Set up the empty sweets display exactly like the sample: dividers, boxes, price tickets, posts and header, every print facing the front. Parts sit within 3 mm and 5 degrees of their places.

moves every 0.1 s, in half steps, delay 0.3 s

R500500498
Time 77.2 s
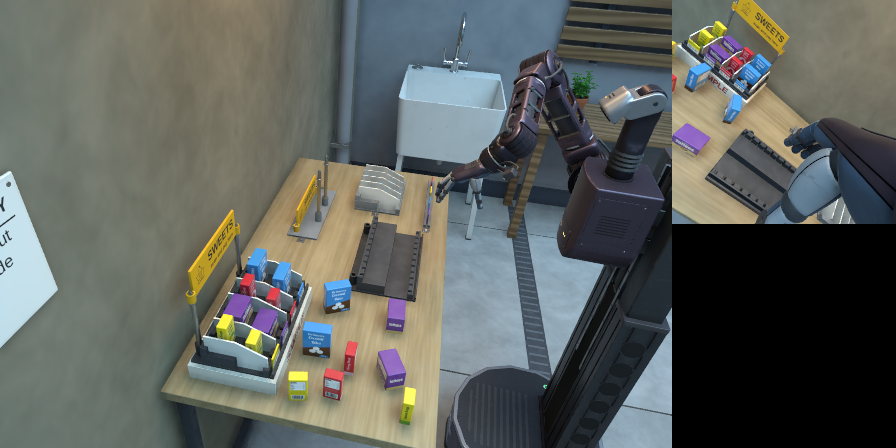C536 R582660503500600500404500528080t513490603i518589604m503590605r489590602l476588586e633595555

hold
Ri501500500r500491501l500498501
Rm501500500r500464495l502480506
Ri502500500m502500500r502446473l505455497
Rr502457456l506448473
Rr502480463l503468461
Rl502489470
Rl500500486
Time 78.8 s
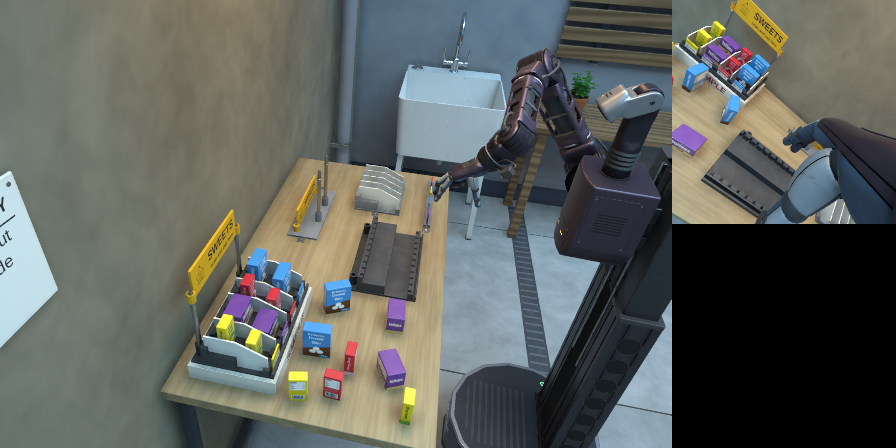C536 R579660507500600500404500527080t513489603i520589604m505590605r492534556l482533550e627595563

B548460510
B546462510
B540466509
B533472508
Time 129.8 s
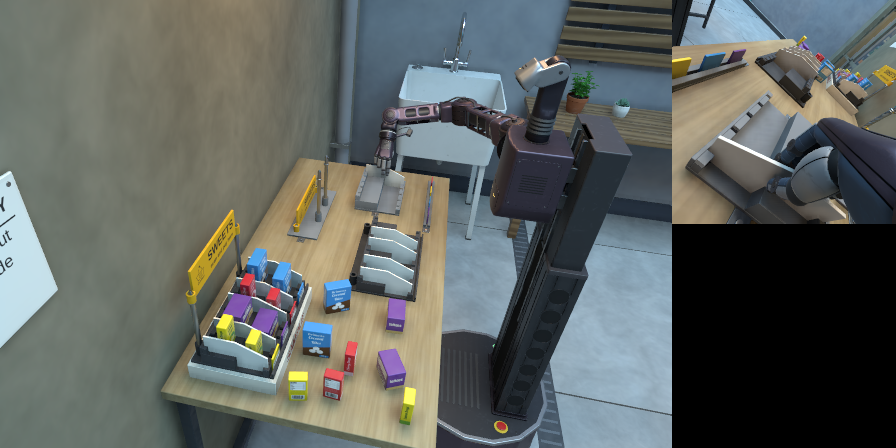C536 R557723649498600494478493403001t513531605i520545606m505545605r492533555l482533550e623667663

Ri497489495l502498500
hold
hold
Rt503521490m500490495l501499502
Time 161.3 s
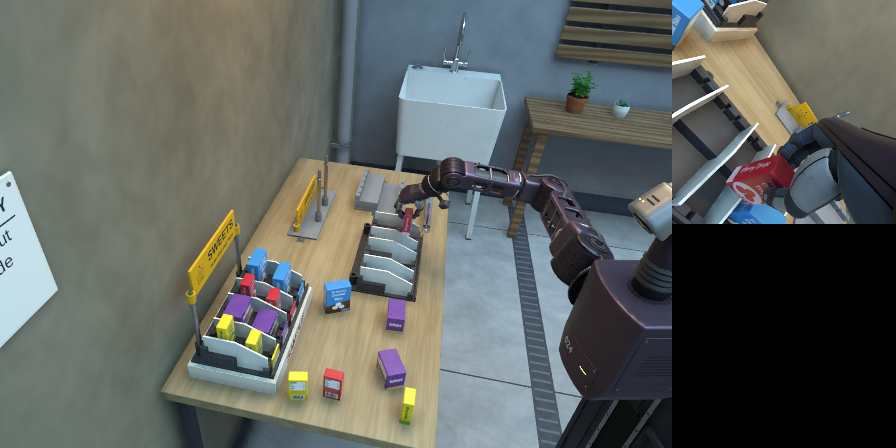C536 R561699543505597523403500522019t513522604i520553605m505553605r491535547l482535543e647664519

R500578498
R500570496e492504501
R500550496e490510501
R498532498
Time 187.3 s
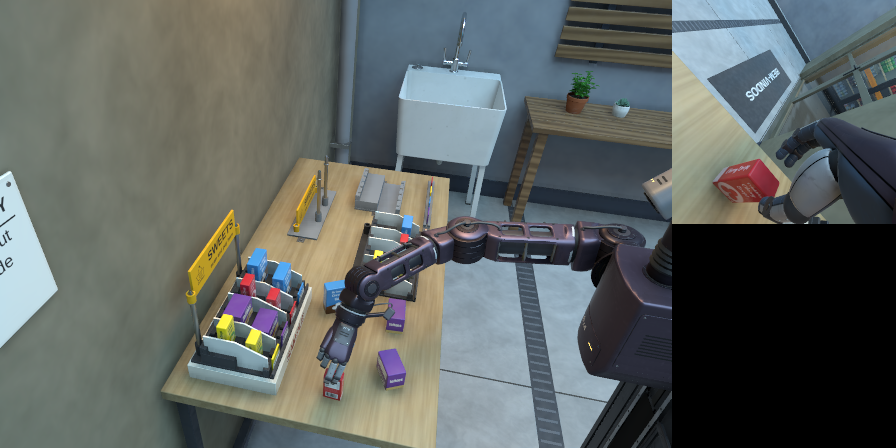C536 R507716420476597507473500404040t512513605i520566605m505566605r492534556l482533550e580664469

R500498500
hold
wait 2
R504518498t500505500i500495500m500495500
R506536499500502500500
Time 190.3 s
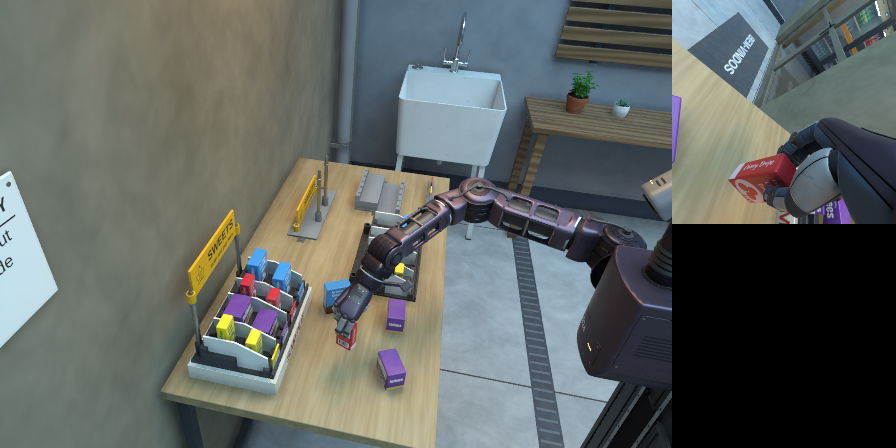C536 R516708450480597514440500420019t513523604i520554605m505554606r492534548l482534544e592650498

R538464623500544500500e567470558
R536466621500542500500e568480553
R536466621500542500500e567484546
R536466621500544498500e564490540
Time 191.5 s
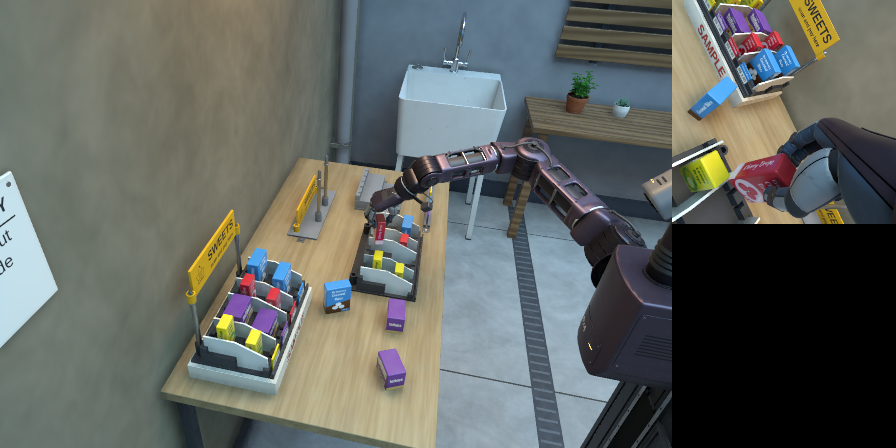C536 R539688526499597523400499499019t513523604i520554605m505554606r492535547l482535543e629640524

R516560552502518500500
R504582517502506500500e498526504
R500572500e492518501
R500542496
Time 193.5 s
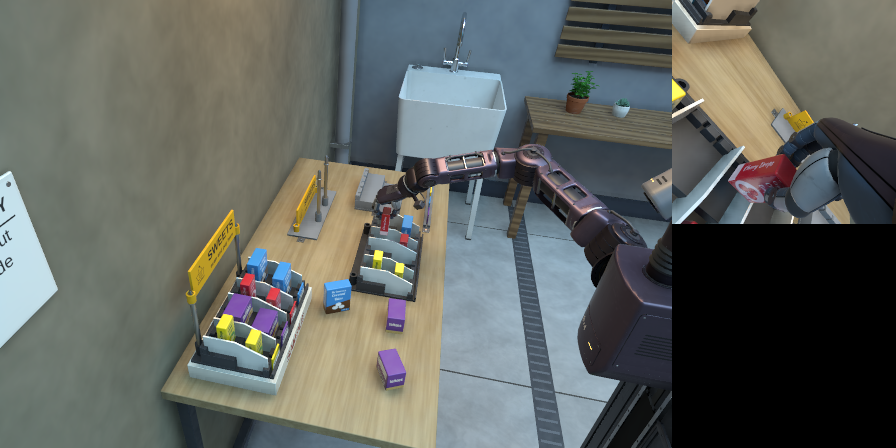C536 R545702546505597523402500521018t511522604i520554605m505554606r491536547l482535543e631646526

R502544498
R502530496
R500514496
hold
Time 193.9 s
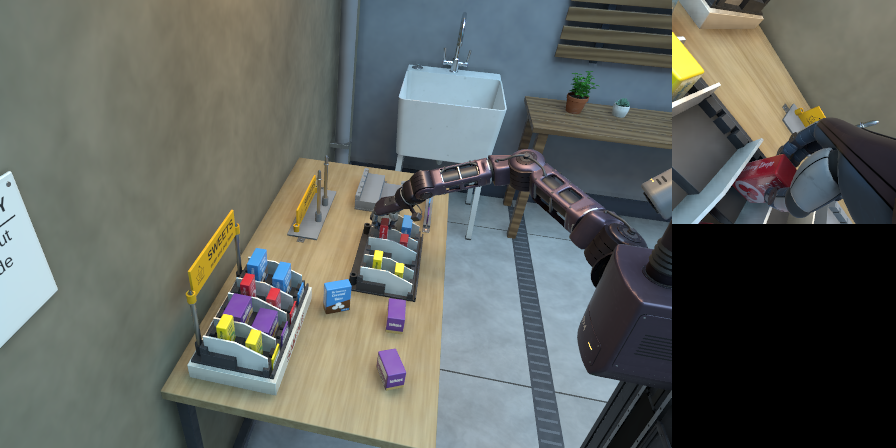C536 R545713546506597524402502520018t511522604i520554605m505554606r491536547l482535543e629650525

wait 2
Rt502510498i499496499m500495498
R502500498t501500500i500500501m500499500
Rt500498500i500502500m500502500
Rt500496500i500504500m500504500
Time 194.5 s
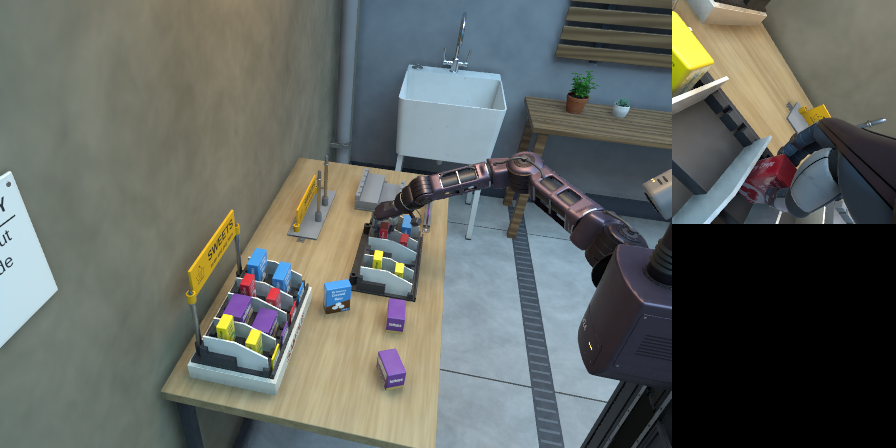C536 R545715546506597524402501520019t511522604i519553605m506554606r491536547l482535543e628651525

Rt500491499i500511499m500512499r500500501l500500501
R500498498t501479499i500522499m500521499r500500503l500499503
Rt501484500i500518500r500498505
Rt501491500r500499503l501499504
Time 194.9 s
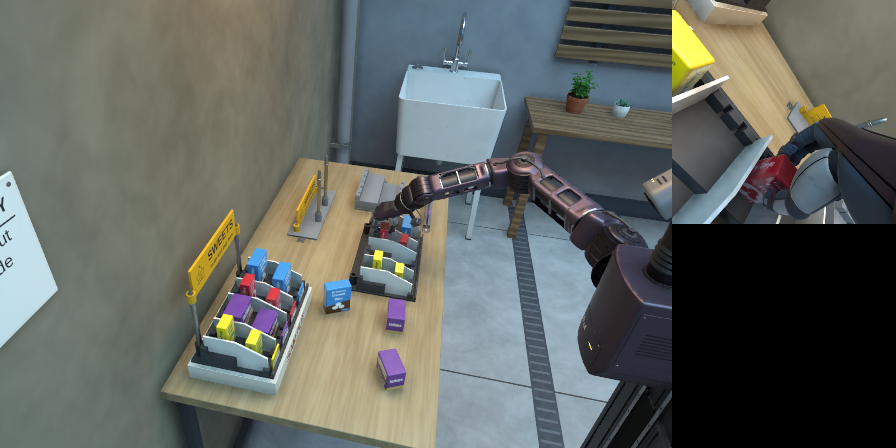C536 R545715546506597524402501520029t511517605i519558606m506559606r491536547l482535543e628651525

Rm500503500r500498503l500500503
Rr500499504
Rr500499503
R502496498l501500501
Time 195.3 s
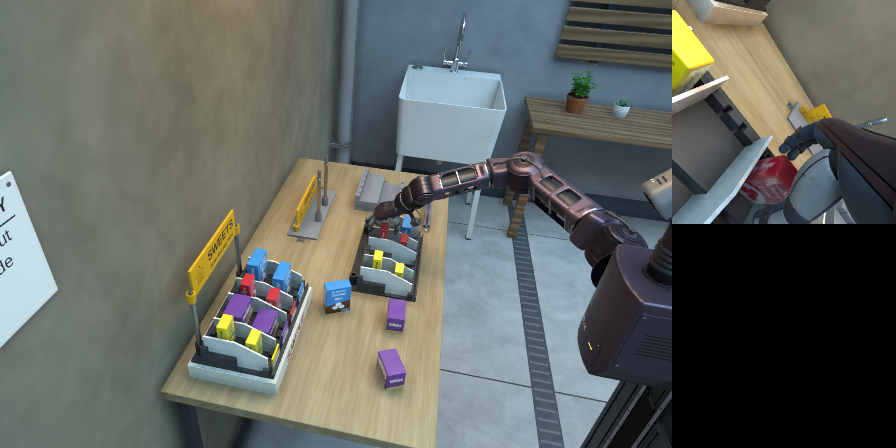C536 R545715546506597524402501520061t512502604i519576606m506576605r491534552l482534547e628651525

R502484498r500500501
R500466496
R500452486500498500500l500499501e508480501
R500448470498496500500e510472499
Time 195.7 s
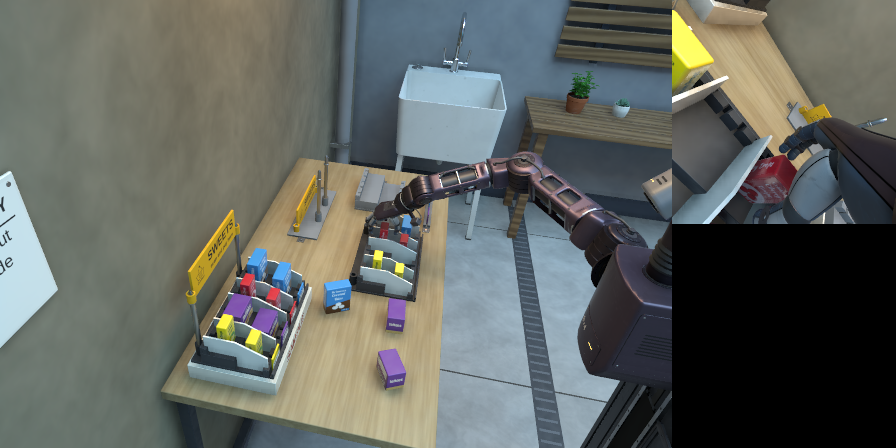C536 R545714546506597524402501520061t512502604i519576606m506576605r491533555l482534549e629650525

R501456438496492502500
R500472401494490501500
R499490377494486501500
R498502367492484501500
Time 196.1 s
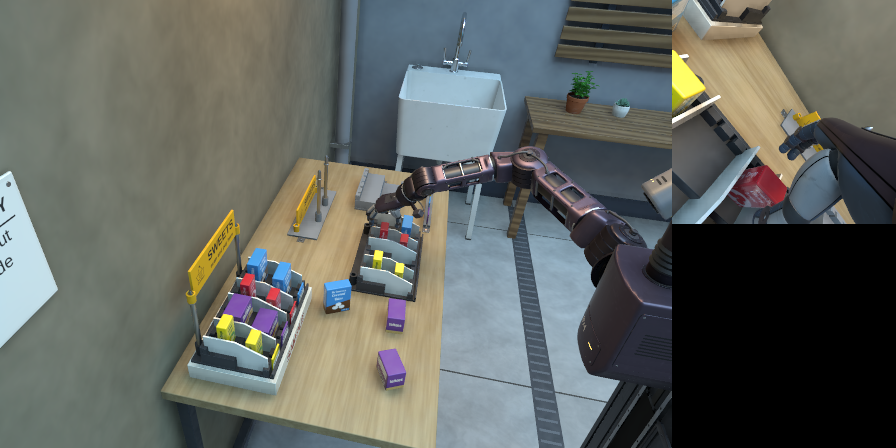C536 R544705540505597523402501517061t512502604i519576606m506576605r491533555l482533550e630646525

R498510363490484501500e477494491
R498512365490486501500e465492486
R498514363490486501500e462494483
R498512365490484499500e454498478
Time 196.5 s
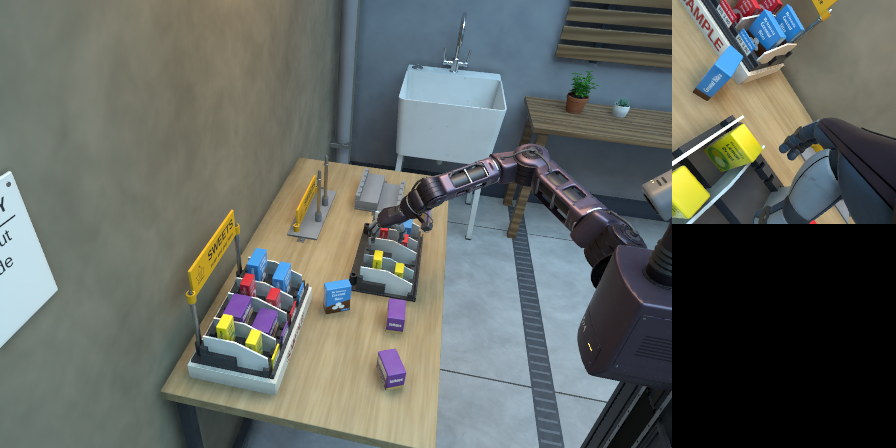C536 R544705515502598518400501507061t512502604i519576606m506576605r491533555l482533550e629645525

R498512367492484499500e449498474
R498512367492484501500e442500467
R498512365490486501500
R498510365490486499500
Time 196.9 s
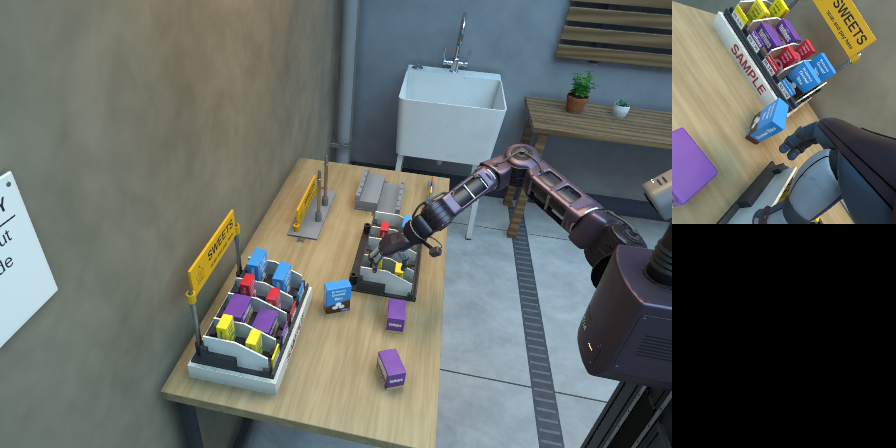C536 R543707488500599513400501497061t512502604i519576606m506576605r491533555l482533550e619643520

R498512365490484499500
R498514365490484499500e433506442
R499520373492486499500
R498526383492486499500
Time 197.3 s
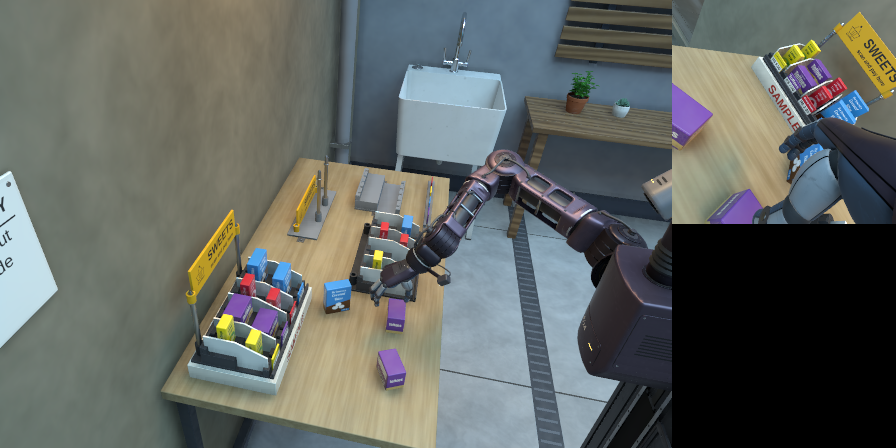C536 R542710460500600506401500486061t512502604i519576606m506576605r491533555l482533550e605645511

R499532409494490499500
R501536444496494500500
R501530472
hold
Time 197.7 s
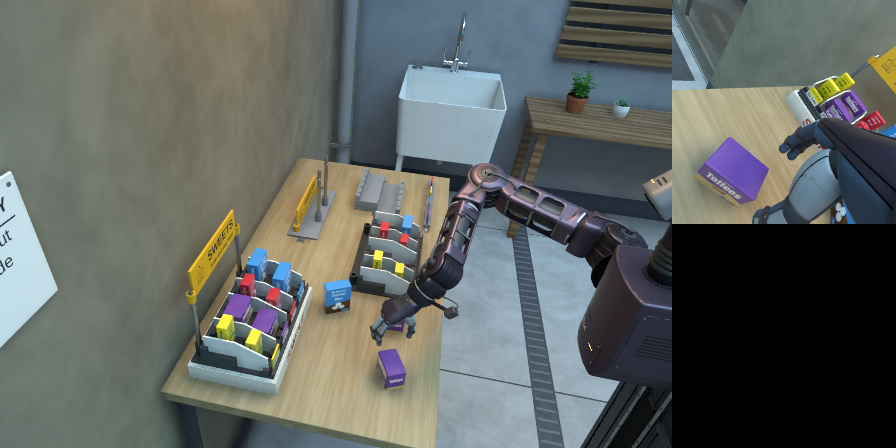C536 R541715437500600501403501477061t512502604i519576606m506576605r491533555l482533550e593649499

hold
hold
hold
hold
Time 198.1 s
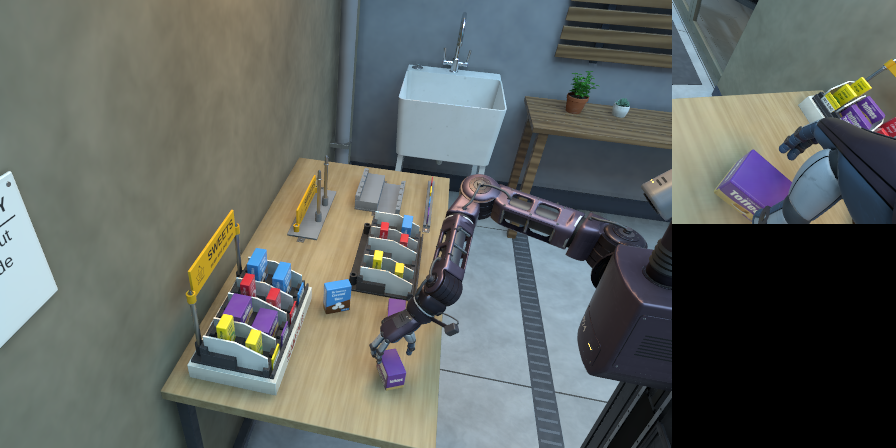C536 R541719433500600500403500476061t512502604i519576606m506576605r491533555l482533550e591652497

hold
R500500498
hold
R502500498
R502500498
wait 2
R500518498t500506500i501497499m500495500
R500534498
R500542496500500502500i500496500m500495500e495524495
R498534496t500505500i500494500m500495500e497522494
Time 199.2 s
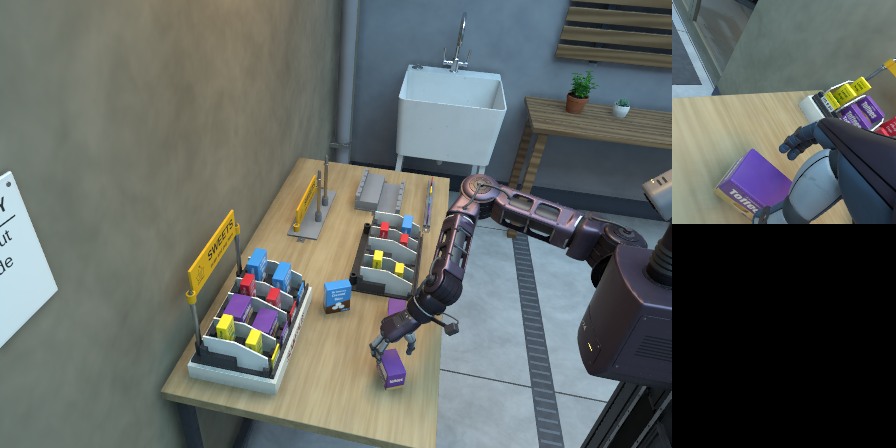C536 R541719434500600500403500476061t512502604i519576606m506576605r491533555l482533550e591653497

R500520496t500505500i500494500m500495500e498512498
R502508498i500495500m500495500e500504500
R502500498500500500500t500504500i500495500m500495500
Rt500499500i500495500m499500500
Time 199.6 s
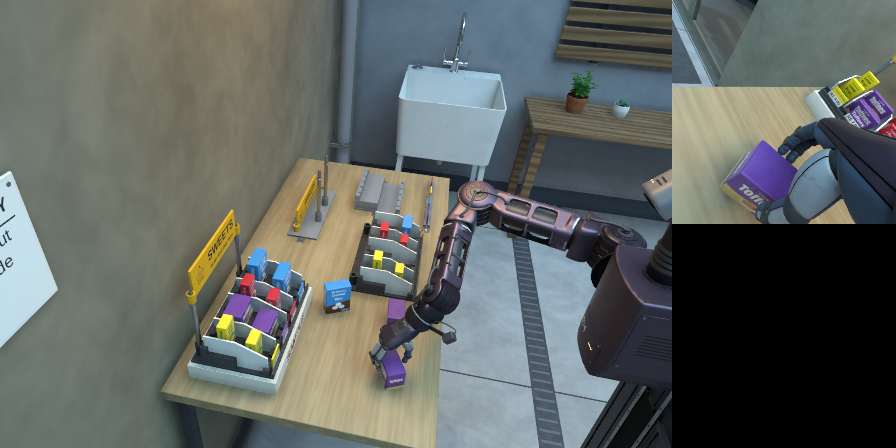C536 R541727433500600500403500476048t512509604i520570605m506569605r491533555l482533550e591658496

Ri500500501m499500500
Rt501508499i500498500m500497499r500500499
Rt501516498i499495499m500493498r500500498l501500498
Rt501519497i499491498m500491498r500500497
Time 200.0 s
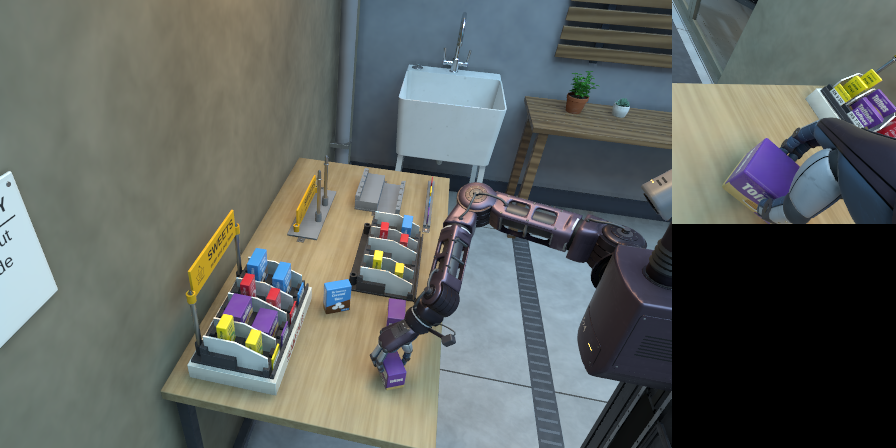C536 R541728434500600500403500476043t512510604i520565605m505566605r491533555l482533550e591657496

hold
Rt501518497i499490499m500490498r500500498l501500498
Rr500500498
R500486498r500500498l500500498
R502462500r500500498l500500498
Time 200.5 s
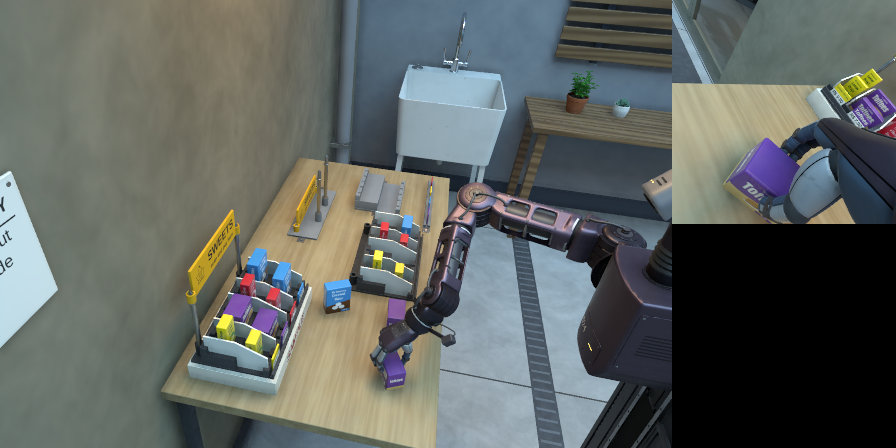C536 R541728434500600500403500476039t512513604i520565605m505565605r491533553l482533547e591657496

R504438519500504500500
R510420548500508500500r500500498l500501498
R516424583500512500500
R521442609500516500500e572462573
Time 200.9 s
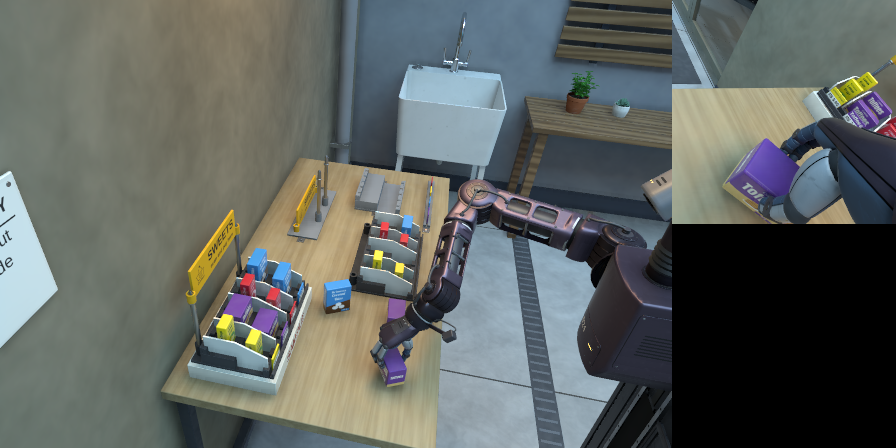C536 R541721435500600500403500477039t512513604i520565605m505565605r492533550l482533545e592653498

R523464624500518500500r500501499l500501499e584472575
R523474630500518500500
R523482630500518498500
R523482630502518498500
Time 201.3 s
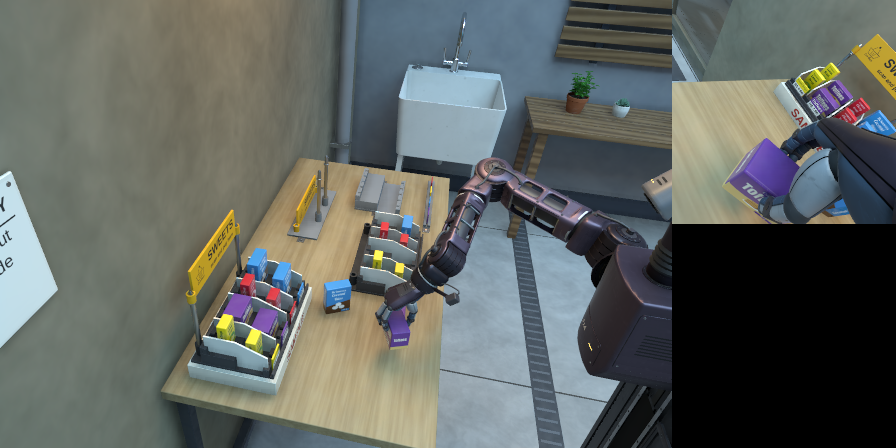C536 R545709456499600499401499487039t512513604i520565605m505565605r492533549l482534544e606645512

R524484632502520500500r500501499e593500547
R524482634502520500500
R524480634500520500500
R522482632500520500500
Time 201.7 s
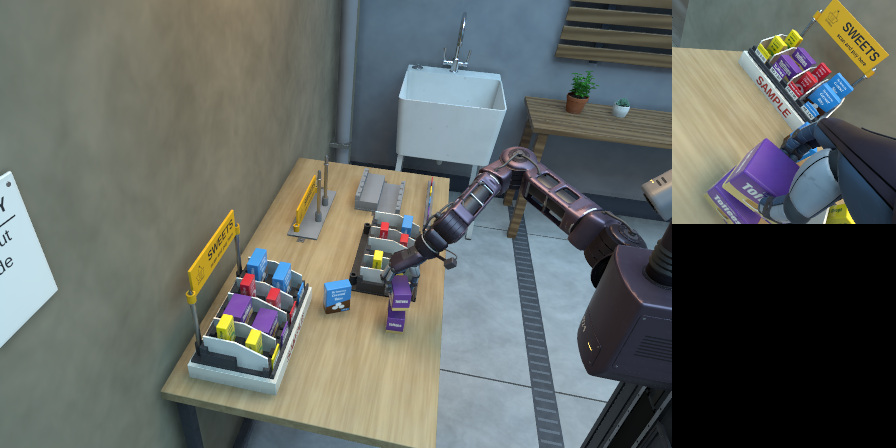C536 R549706483500600500400500500039t512513604i520564605m505565605r492534548l482535543e625645523

R523486626502518500500
R520490619502518500500e551506510
R517498597502514500500e534504506
R512508568502510500500
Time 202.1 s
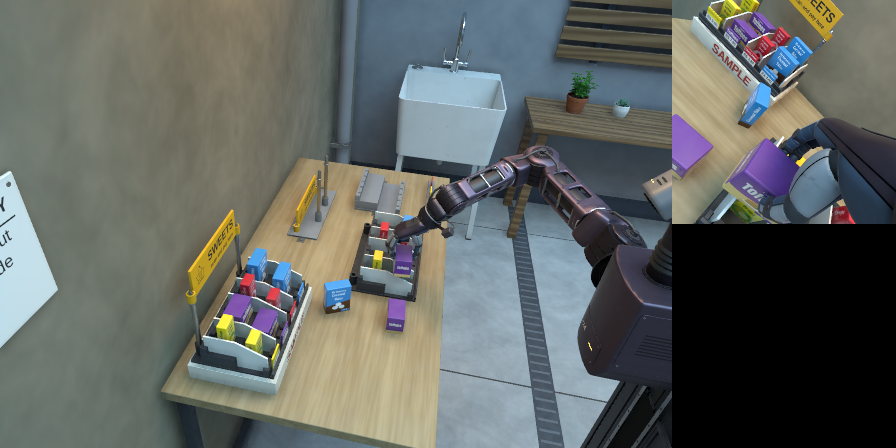C536 R554703510500600499401500514039t512513604i520564605m505565605r492535547l482535543e641648528

R508512535500506498500
R503508512
R500500500502502500500
hold
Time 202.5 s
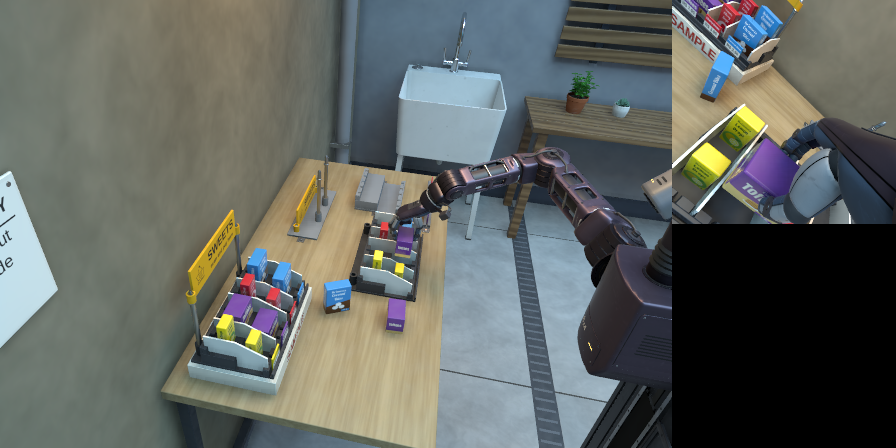C536 R557704525500600499402500521039t512513604i520564605m505565605r492535547l482535543e646649529

hold
R500518498
R498540500
R498560500
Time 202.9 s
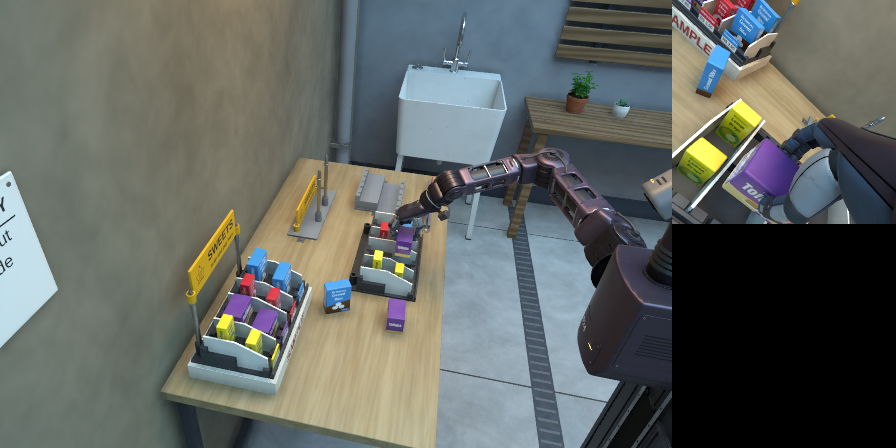C536 R557704526500600500402500522039t512513604i520564605m505565605r492535547l482535543e646649529

R498568498498500500500
R500570496
R502560496500500500500
R502544496
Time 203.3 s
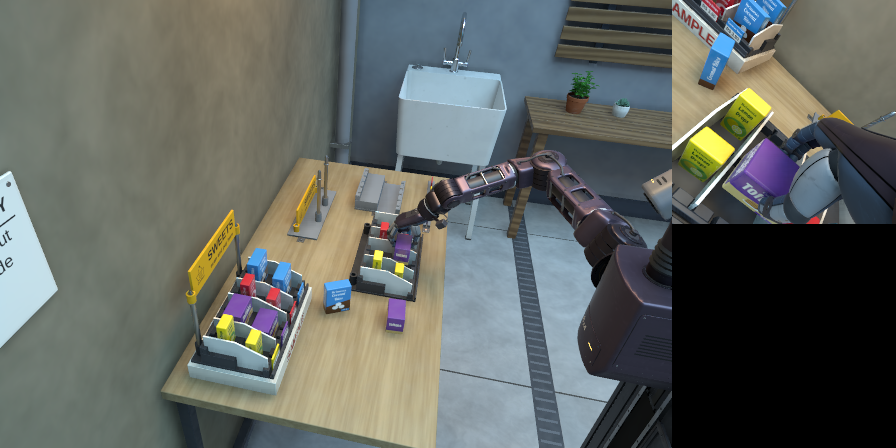C536 R557715526500600500402500522039t512513604i520564605m505565605r492535547l482535543e643652529

R500528498
R500512498
hold
hold
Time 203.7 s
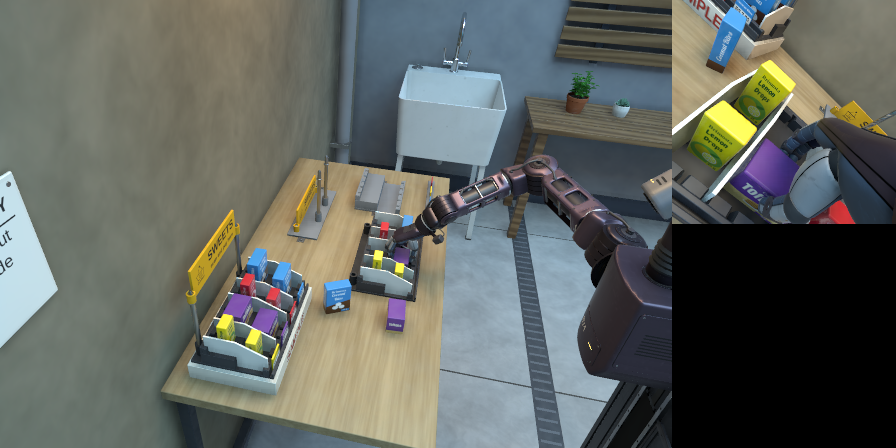C536 R557725526500600499402500522039t512513604i520564605m505565605r492535547l482535543e641655529

R502500498t501514498i500494499m499493499r500501500
Rt500505500i500498500m500498500
R500498498t500499500i500501500m500501500r500499500
Rt500497500i500503500m500503500r500499500
Rt500495500i500505500m500505500
Rt500490500i500511500m500511500r500500503l500500501
Rt500492500i500509500m500509500r500499503l500498505
